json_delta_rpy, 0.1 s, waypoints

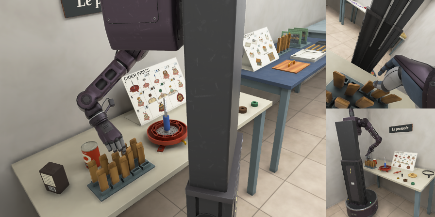R 233 -75 142, -13 -13 -98, -85 53 4, 8, tips 13 24 105, 13 54 105, 5 36 62, -8 34 55, -18 33 50. Base. Camera -186 537 670, 33 -82 -47, -94 -34 -8

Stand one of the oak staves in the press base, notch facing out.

{"arm": {"position": {"x": 0.3, "y": 2.4, "z": -4.5}, "rotation": {"roll": 0.3, "pitch": 0.1, "yaw": 0.9}, "grip": 0.11, "thumb": {"thumb_x": 0.1, "thumb_y": -0.5, "thumb_z": -0.4}, "index": {"index_x": 0.1, "index_y": 0.1, "index_z": -0.3}, "middle": {"middle_x": -0.1, "middle_y": 0.1, "middle_z": -0.3}, "ring": {"ring_x": 0.0, "ring_y": 0.2, "ring_z": -0.1}, "little": {"little_x": 0.1, "little_y": 0.0, "little_z": 0.0}}, "base": {"forward": 0.0, "left": 0.1, "turn_left": 0.0}}
